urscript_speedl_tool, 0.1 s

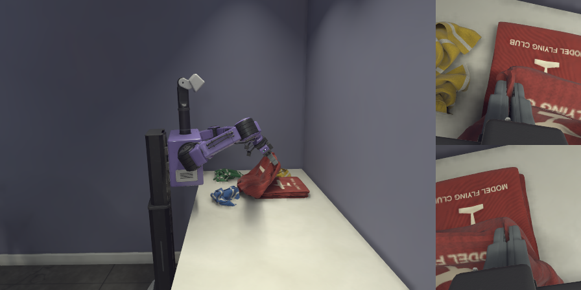R 312 451 1583, 61 79 -1, -2 0 -100, 4. L 316 452 1782, 60 80 -2, -2 0 -100, 7. Base. Camera 1456, -1 21 98, 100 3 0

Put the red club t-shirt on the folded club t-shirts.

speedl(in_tool([0.030, 0.000, 0.136, -0.01, -0.19, -0.01]), a=5) # right
rq_move(249) # right
speedl(in_tool([0.030, -0.001, 0.136, 0.00, -0.15, -0.01]), a=5) # left
rq_move(234) # left
set_base([0.000, 0.000, 0.00])
